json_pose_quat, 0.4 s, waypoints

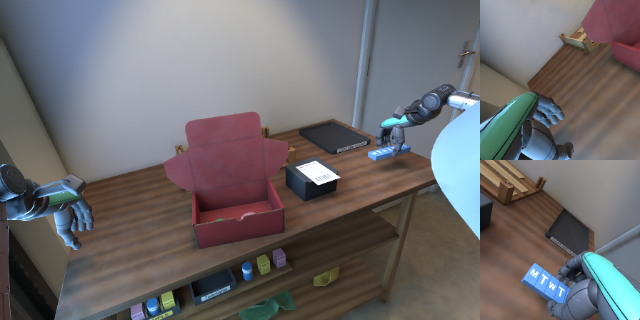R 639 -462 83, 1 0 -100, 100 -6 1, 30, tips 15 23 124, 21 68 126, 4 68 125, -13 68 122, -28 64 110. L 635 424 133, 1 0 -100, -97 25 -1, 40, tips 15 -20 124, 21 -74 125, 4 -74 125, -12 -75 122, -27 -77 109. Base. Camera 102 236 507, 83 -29 -48, -38 -92 -10
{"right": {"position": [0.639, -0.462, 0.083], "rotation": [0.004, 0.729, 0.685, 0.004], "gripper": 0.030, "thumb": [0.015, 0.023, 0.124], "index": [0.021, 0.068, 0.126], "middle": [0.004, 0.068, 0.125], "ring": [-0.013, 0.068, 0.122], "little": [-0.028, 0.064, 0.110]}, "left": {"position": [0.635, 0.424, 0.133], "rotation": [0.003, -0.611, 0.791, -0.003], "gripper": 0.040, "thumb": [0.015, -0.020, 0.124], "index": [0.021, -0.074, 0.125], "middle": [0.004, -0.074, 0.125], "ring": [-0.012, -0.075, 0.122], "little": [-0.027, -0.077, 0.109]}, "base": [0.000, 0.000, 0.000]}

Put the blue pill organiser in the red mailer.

{"right": {"position": [0.639, -0.463, 0.083], "gripper": 0.015, "thumb": [0.015, 0.038, 0.120], "index": [0.021, 0.059, 0.124], "middle": [0.004, 0.064, 0.124], "ring": [-0.012, 0.066, 0.121]}, "left": {"position": [0.635, 0.423, 0.133], "thumb": [0.015, -0.019, 0.124], "index": [0.021, -0.074, 0.126], "little": [-0.027, -0.078, 0.109]}, "base": [-0.006, 0.012, -0.013]}
